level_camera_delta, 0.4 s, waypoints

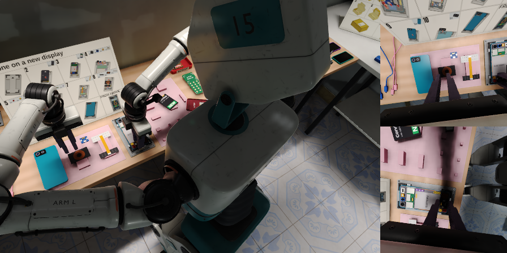R -100 814 497, 0 100 0, 53 0 -85, 27. L -318 766 428, 0 100 0, 85 0 53, 18. Base. Camera 1665, 10 81 58, 99 -12 0

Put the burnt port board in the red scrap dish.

R500501500500500500492 B500500500
